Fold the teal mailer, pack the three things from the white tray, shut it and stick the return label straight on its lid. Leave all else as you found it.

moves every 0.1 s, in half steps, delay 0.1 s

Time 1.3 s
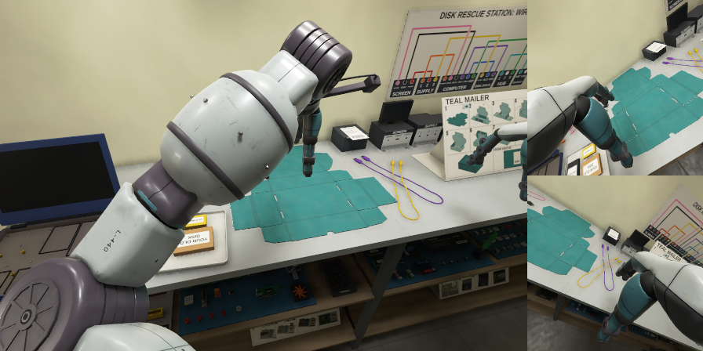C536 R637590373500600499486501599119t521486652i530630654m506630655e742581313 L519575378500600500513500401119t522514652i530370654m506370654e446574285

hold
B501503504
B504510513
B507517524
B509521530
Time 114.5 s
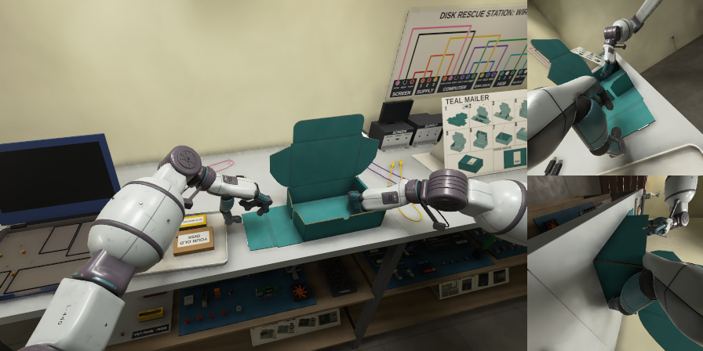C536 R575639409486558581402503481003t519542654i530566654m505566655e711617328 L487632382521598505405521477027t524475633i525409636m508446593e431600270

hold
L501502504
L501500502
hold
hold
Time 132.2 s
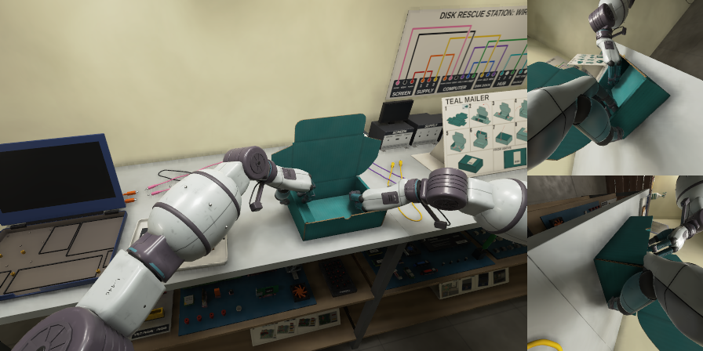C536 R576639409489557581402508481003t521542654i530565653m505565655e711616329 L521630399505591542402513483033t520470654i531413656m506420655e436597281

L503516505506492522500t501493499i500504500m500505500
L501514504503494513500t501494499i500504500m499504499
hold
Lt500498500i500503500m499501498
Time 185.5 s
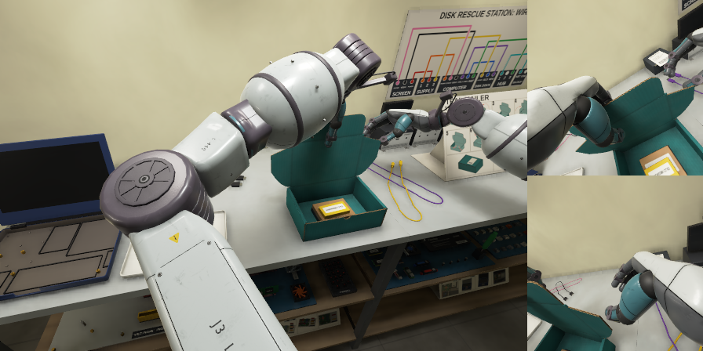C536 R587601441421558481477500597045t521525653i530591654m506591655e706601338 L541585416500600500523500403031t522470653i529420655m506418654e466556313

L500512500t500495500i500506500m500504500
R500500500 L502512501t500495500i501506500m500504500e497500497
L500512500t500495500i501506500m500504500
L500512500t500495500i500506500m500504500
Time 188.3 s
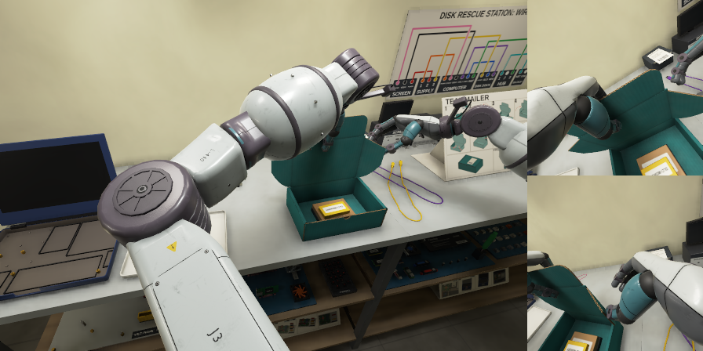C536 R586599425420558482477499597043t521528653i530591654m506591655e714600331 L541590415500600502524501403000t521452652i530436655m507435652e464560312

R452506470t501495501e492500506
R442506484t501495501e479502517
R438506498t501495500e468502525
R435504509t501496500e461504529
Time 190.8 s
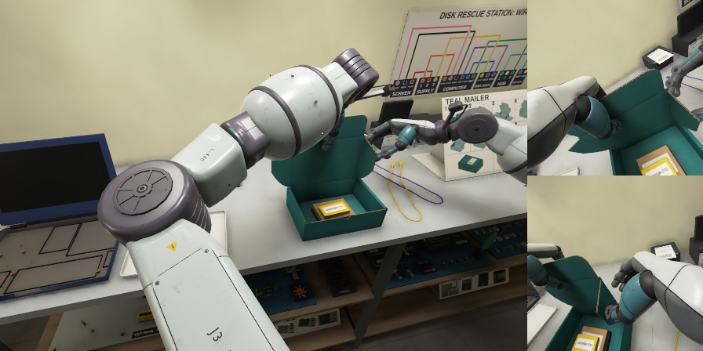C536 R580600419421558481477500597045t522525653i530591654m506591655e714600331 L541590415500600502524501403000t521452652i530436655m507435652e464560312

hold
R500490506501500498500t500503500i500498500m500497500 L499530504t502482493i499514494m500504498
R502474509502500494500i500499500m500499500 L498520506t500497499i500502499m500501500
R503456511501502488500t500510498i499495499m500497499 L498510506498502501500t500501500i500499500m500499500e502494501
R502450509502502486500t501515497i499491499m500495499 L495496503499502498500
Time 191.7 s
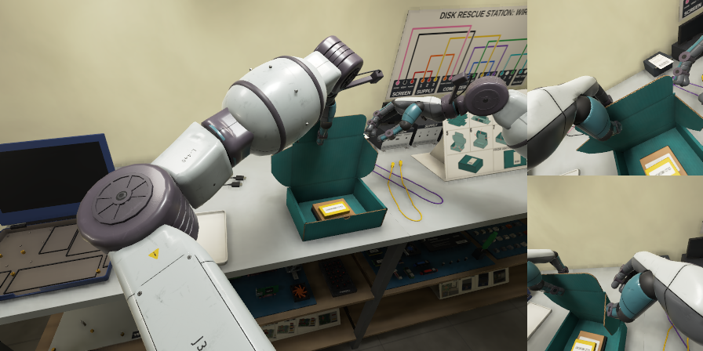C536 R582585422429568484478500597037t522530653i530588654m506588654e711591336 L535582414510599502522500402002t521455652i530433655m507433653e460559309

R475472510508500465500 L408496481508500463500t500512501i500484499m500487502e419546424
R462490508508502463500 L411504484506500462500t500512500i500485499m499486501e427550424
R449502498509502461500 L415504493508500463500t500512501i500488500m499487501e440548432
R440502492509500461500 L419502507508500463500t500511500i500490500m499488500
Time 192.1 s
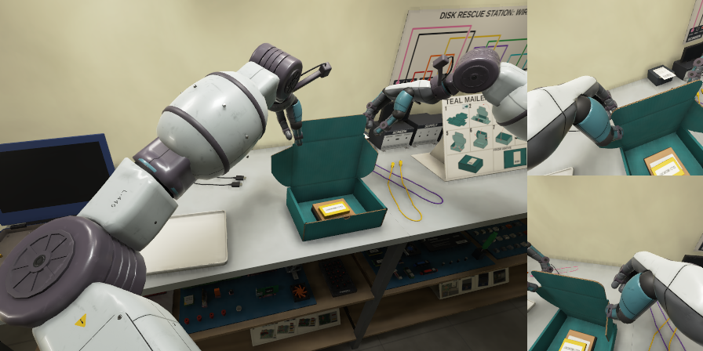C536 R576581424447584488478500598039t522529653i530588655m506589655e703580342 L518580411535593508522500402030t521468653i530417654m506418654e444567294

R435506486509500461500 L423508523508500463500t500507500m500493500
R433506486509500461500 L426510536508500463500t500502500
R431510485509500461500 L431516541508500463500
R431512485509500461500e414448528 L438522539508498463500
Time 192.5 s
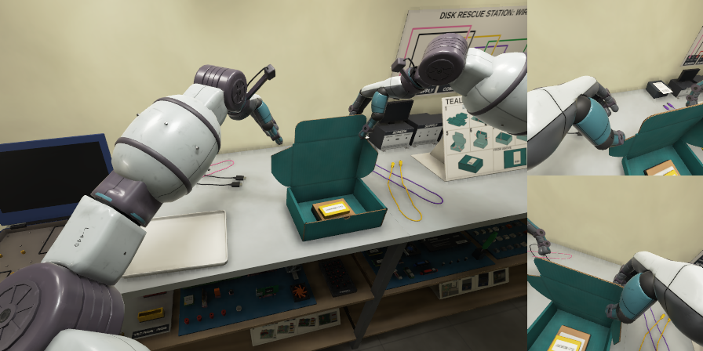C536 R564583421472596493478500598039t522529653i530588655m506589655e688571350 L504581416557581513522500402046t521476653i530409654m506409654e437577285

R440518486510500463500 L457546528508498465500e490560476
R451524489508500469500 L480572513509498467500e489566472
R467528491506500477500 L499580502508500471500e490568468
R481530495502500484500 L509574496506500477500e493560473
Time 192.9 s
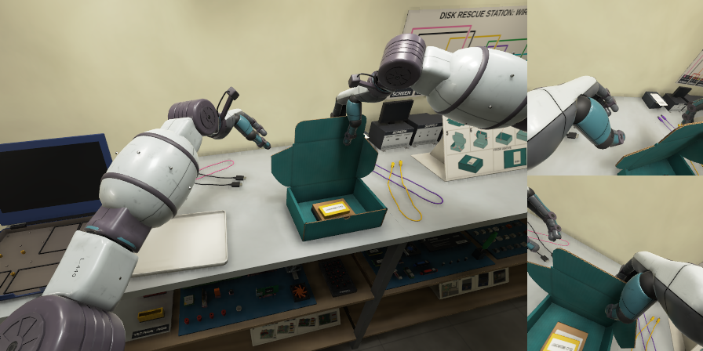C536 R554587419495600499478500597039t522529653i530588655m506589655e671562355 L496590421575564517522500403046t521475653i530409654m506409654e435589281

R492518498502500492500 L509546498504500486500
hold
R502500499 L502498499501500498500
hold
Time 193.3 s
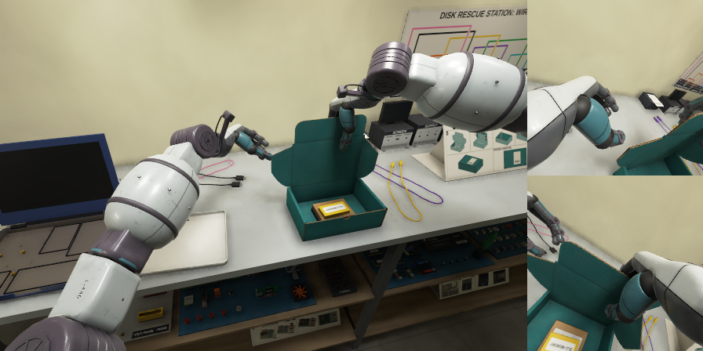C536 R552590418500600500478500598039t522529653i530588655m506589655e667561356 L498598421580558518522500402046t521475653i530409654m506409654e434597278

hold
hold
R500500500
R501498496 L502502501
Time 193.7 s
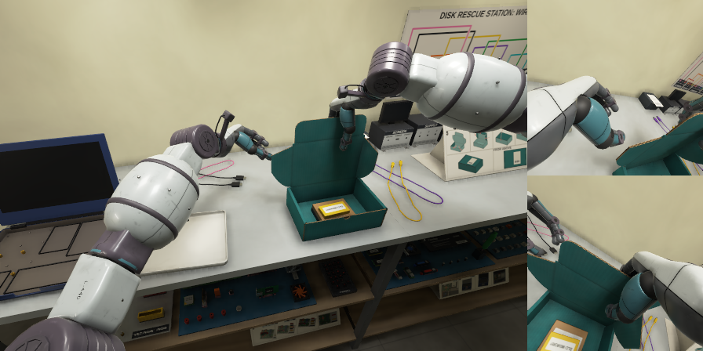C536 R552590418500600500478500598039t522529653i530588655m506589655e667561356 L498598421580557518522500403046t521475653i530409654m506409654e434597277

hold
R501498498
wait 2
Rt500502500i500498500m500498500
Rt500505500i500495500m500494500
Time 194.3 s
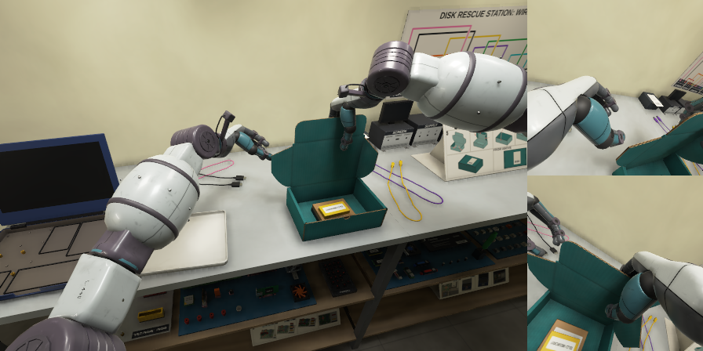C536 R552589418500600500478500598039t522529653i530588655m506588655e667561356 L498598421580557518522500402046t521475653i530409654m506409654e434597277

R498502499i500495500
Rt500504500i500494500m500494500
Rt500504500i500494500m500494500
Ri500494500m500494500
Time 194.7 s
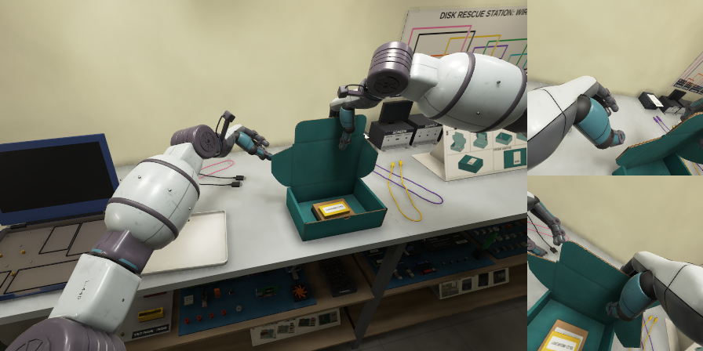C536 R552590418500600500478500598027t522534653i529581655m506582655e667561356 L498598421580557518522500402046t521475653i530409654m506409654e434597277

Rt499503500i500494500m500494500
Rt499504500i500494500m500494500
Rt500504500i500494500m500494500
Rt500504500i500494500m500494500
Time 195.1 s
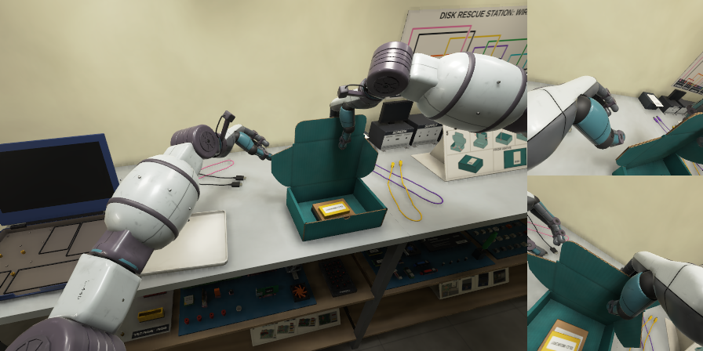C536 R552590418500600500478500598016t521538653i529574655m506574655e667561356 L498598421580557518522500402046t521475653i530409654m506409654e434597277

Rt500504500i500494500m500494500
Rt500504500i500494499m500494499
Rt500505500i500495499m500495499
Rt500505500
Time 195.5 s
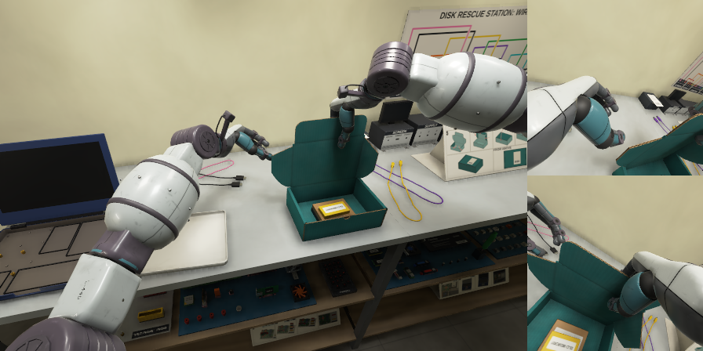C536 R552590418500600500478500598003t522543653i529567655m506567655e667561356 L498598421580557518522500402046t521475653i530409654m506409654e434597277

Rt500505500
Rt501511496i500494497m500497498
Rt502522491i500486494m500493496 L498502499
Rt504530486i499480491m501489494
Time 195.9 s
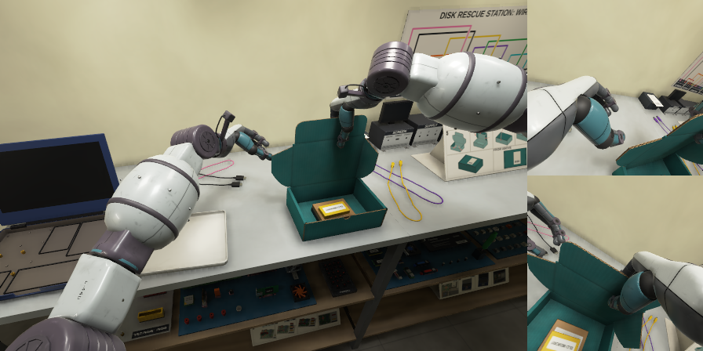C536 R552590418500600500478500598000t522546653i530565654m506565654e667561356 L498598421580557518522500402046t521475653i530409654m506409654e434597277

R498500499i499481491 L499500498
R498500499i497481491
Rt502530487
Rt503529488
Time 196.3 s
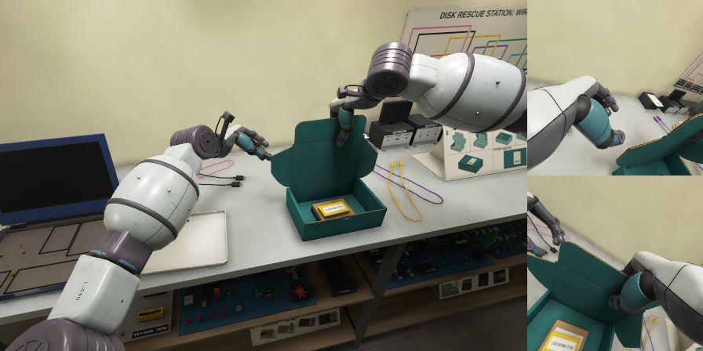C536 R552590418500600500478500598000t521547652i528564654m507565654e667561356 L498598420580557518522500403046t521475653i530409654m506409654e434597277

R500500500
L501500498
R500502500
hold
R498502499
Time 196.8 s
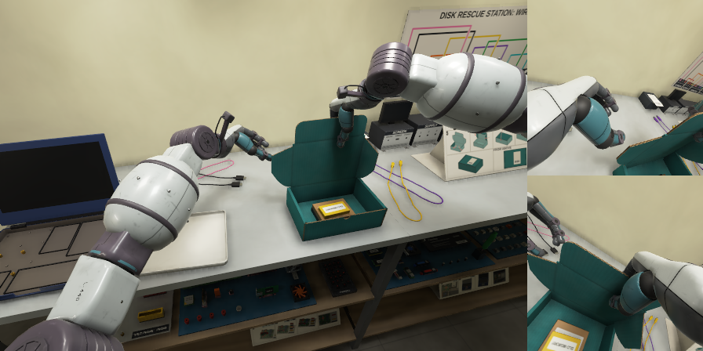C536 R552590418500600501478499597000t520547652i526564653m507565654e667561356 L498598420580557518522500403046t521475653i530409654m506409654e434597277

L500500500
R498504501 L501500498500498500500
R498514499 L499500498
R498526499
R500538500
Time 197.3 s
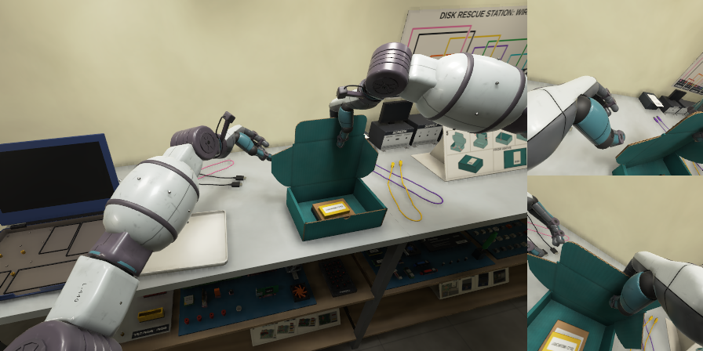C536 R552590418500600501478499598000t520547652i526564653m507565654e666561356 L498598420580557519523500403046t521475653i530409654m506409654e433597276

R499546502 L500504500
R499548502 L505504489
L513504475
L519504462
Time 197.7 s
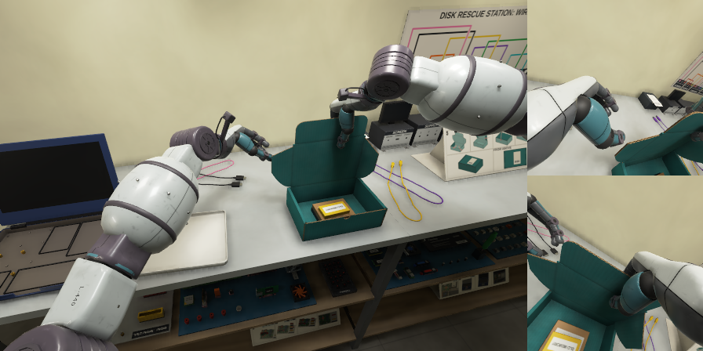C536 R552590417499600502478498597000t519547652i526564653m507564653e667563356 L499597418580557519523501403046t521475653i530409654m506409654e433597275

L522504456
L530504458e482492466
L539502465t501503500e486488475
L546502475t501504500
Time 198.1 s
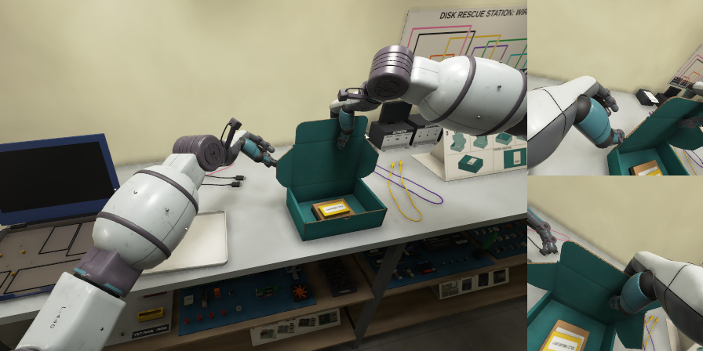C536 R552591417499600502478498597000t519547652i526563653m507564653e667563356 L503597408580557520523501403043t521472653i530409654m506409654e429597268

L553504488t501505500
L557504505t502506501
L557506518t502506501
L554506529
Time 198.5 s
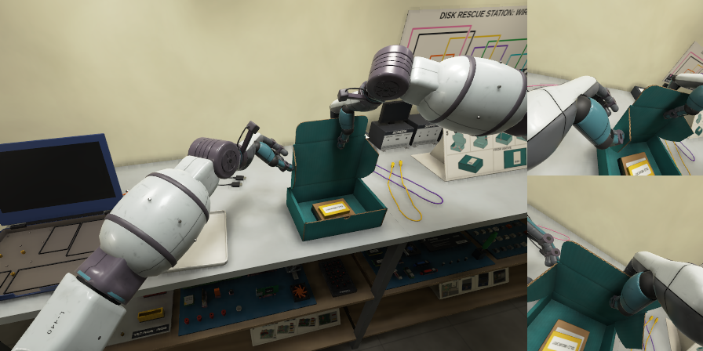C536 R552591417499600502478498597000t519547652i526563653m507564653e667563356 L514597404580557520523501403045t520474653i530409654m506409654e429596268

L548508536e521496543
L539508540t502501500e522496541
L529506537
L516506523t502499500
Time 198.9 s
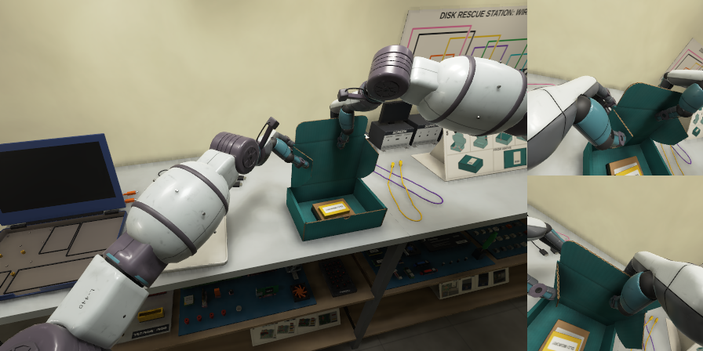C536 R552591417499600502478498597000t519547652i526563653m507564653e667563356 L524597409580557519523500403049t521479653i530409654m506409654e433596276

L505506514t502498500
Lt502497500
Lt502496500
hold
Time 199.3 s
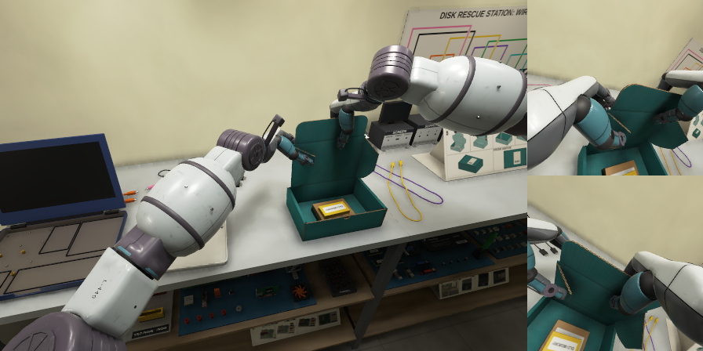C536 R552591417499600502478498597000t519547652i526563653m507564653e667563356 L526597412580557519523500403050t522479653i530409654m506409654e435596279

Lt501495500
hold
Lt501495500
hold
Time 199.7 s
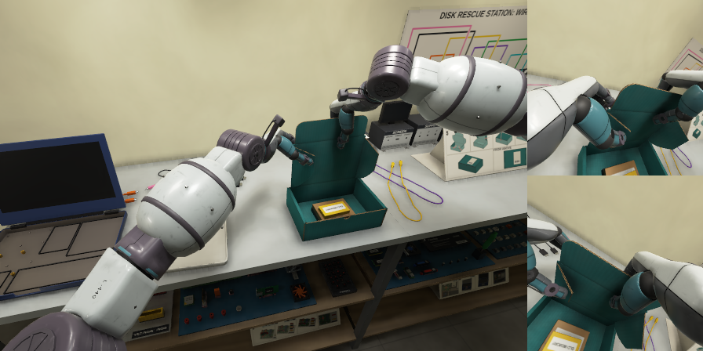C536 R552591417499600502478498597000t519547652i526563653m507564653e667563356 L526597412580557519523501403048t522477654i530409654m506409654e435596279

hold
Lt499499499i500503500m500503500
L496504505i500504500m500504500
L495504505m500504500
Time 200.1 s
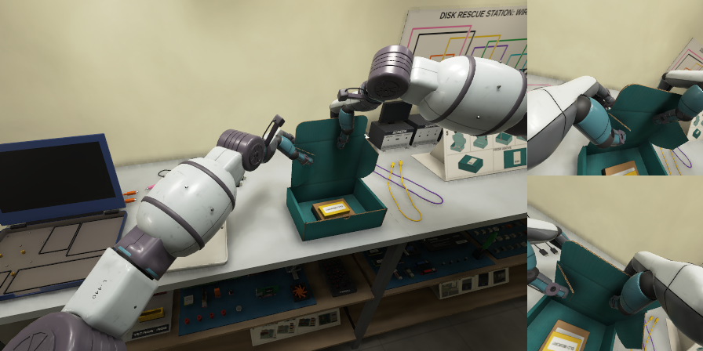C536 R552591417499600502478498597000t519547652i526563653m507564653e667563356 L526597412580557519523501403046t522476654i530409654m506409654e435596279

L495504505t500499500i500504500m500504500
L496506505t500499500i500504500m500504500
L496506505i500504500m500504500
L496504505t500499500i500504500m500504500
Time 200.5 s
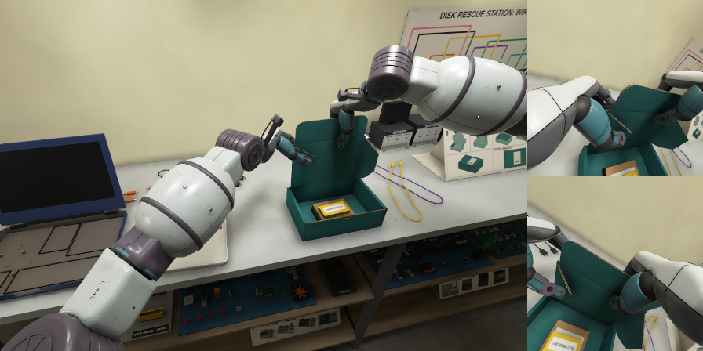C536 R552591417499600502478498597000t519547652i526563653m507564653e667563356 L525596411580557519523501403042t521477653i530415654m506415654e434596278

L495504503i500504500m500504500
Li500504500m500504500
L496504505i500504500m500504500
L496504505i500504500m500504500
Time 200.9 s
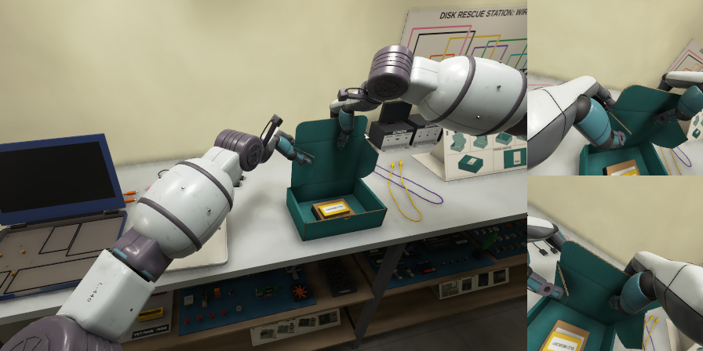C536 R552591417499600502478498597000t519547652i526563653m507564653e667563356 L525596410580557519523501403038t521478653i530420654m506420654e434596278

Li500504500m500504500
L495504505i500504500m500504500
Li500504500m500504500
Li500504500m500504500
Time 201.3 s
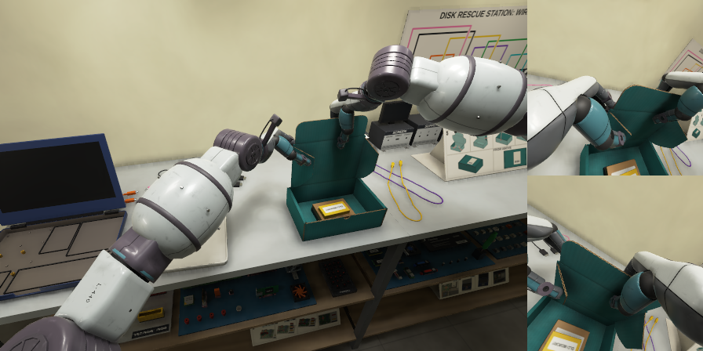C536 R552591417499600502478498597000t519547652i526563653m507564653e667563356 L524596410580557519523501403033t521478653i530424654m506425654e434596277

L498508506i500504500m500504500
L498516506i500504500m500505500
L498526508i500505500m500505500
L497532510i500505500m500505500
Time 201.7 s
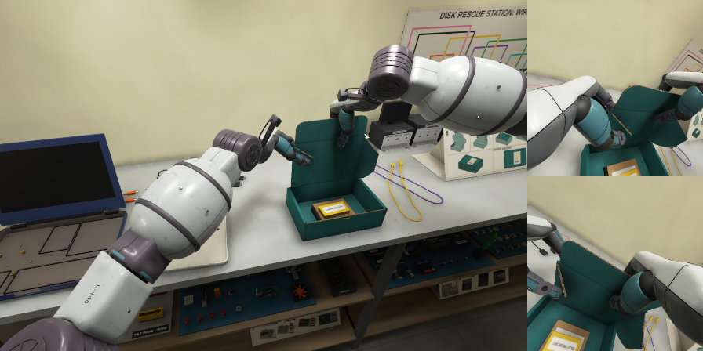C536 R552591417499600502478498597000t519547652i526563653m507564653e667563356 L524596410580557519523501403028t521478653i530429655m506430654e433596277

L499532510i500505500m500499500
L500524508t501488499i500503499m500502499
Lt502476496i499510495m500505497
L498508506t503466491i499517491m501510495
